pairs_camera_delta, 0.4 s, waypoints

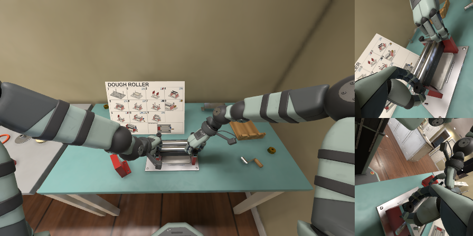R 77 144 562, 0 69 72, -93 26 -25, 27, tips 13 20 105, 20 59 106, 5 59 105, -8 34 55. L -91 148 560, -1 70 72, -34 67 -66, 27, tips 13 -20 104, 20 -59 106, 5 -59 105, -8 -33 55. Base. Camera 1481, 0 -70 -72

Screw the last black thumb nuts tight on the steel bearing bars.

R: position x=+1 y=+1 z=+0 rotation rx=+0.1 ry=-30.7 rz=-31.1 grip=+1 thumb thumb_x=+0 thumb_y=+0 thumb_z=+0 index index_x=+0 index_y=+0 index_z=+0 middle middle_x=+0 middle_y=+0 middle_z=+0 ring ring_x=+0 ring_y=+0 ring_z=+0 | L: position x=+3 y=-1 z=-1 rotation rx=-0.1 ry=-30.5 rz=-31.9 grip=+1 thumb thumb_x=+0 thumb_y=+1 thumb_z=+0 index index_x=+0 index_y=+0 index_z=+0 middle middle_x=+0 middle_y=-1 middle_z=+0 ring ring_x=+0 ring_y=+0 ring_z=+0 | base forward=+0 left=+0 turn_left=+0.0
